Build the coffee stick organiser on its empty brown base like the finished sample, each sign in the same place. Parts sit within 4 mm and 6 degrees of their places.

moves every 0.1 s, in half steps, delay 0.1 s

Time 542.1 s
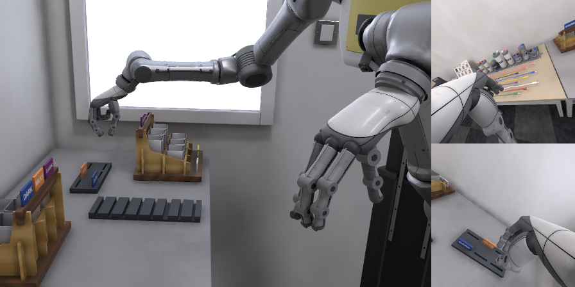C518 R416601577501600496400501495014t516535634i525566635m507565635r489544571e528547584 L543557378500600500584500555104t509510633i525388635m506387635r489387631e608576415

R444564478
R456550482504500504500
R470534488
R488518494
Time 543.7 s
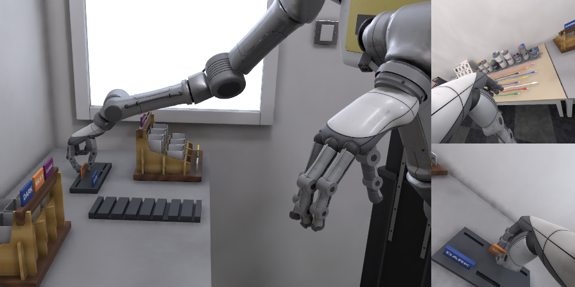C518 R401628572499600500400499496008t517538634i526563635m507562635r489544571e509550563 L543557378500600500584500555104t509510633i525388635m506387635r489387631e608576415

Rt500503500i500496500m500496500
Rt501503500i500495500m500495500
Rt500501500i500499500m500499500
Rt500505498i499499499m499498499r500500499
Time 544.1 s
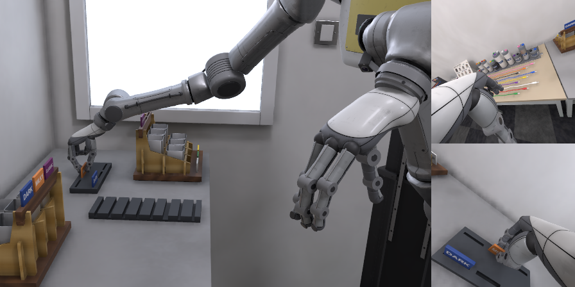C518 R401628572499600500400499496003t517540635i526559636m507559636r489544571e509550563 L543557378500600500584500555104t509510633i525388635m506387635r489387631e608576415

Rt501510496i499497498m499497497r500500497
Rt501512496i499496498m499495497
R504486500t501510496i499495498r500500497
R504472500t501510497r500500497
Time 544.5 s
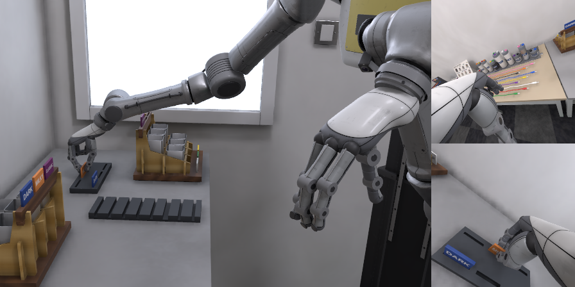C518 R401628572499600500400499496001t517542634i526559635m506559635r489544568e509550563 L543557378500600500584500555104t509510633i525388635m506387635r489387631e608576415

R510454504t500510497r500500497
R518438510t500510497r500500497
R530424518t500510497r500501497
R542416526t500510497r500501497
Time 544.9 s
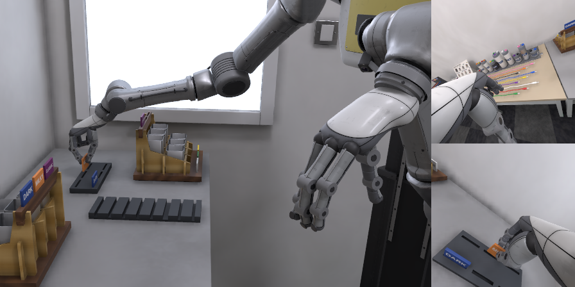C518 R402619573499600500400499496001t517542634i525559635m506558635r489544565e514550569 L543557378500600500584500555104t509510633i525388635m506387635r489387631e608576415

R552416532502500502500t500510497r500501497
R560422536506500506500t500510497r500501498
R566428538510498510500t500510497
R570432540514498514500t500510497r500502499
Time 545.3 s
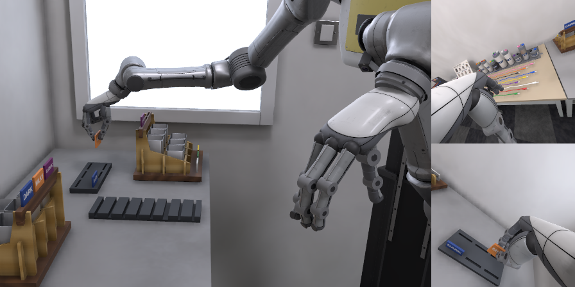C518 R413601580496600503400497496001t517542634i525559635m506558635r489545561e527547583 L543557378500600500584500555104t509510633i525388635m506387635r489387631e608576415

R572438542516498514500t500510497
R574440544516498514500t500510497
R576444546516498516500t500510497
R578450546518498516500t500509497
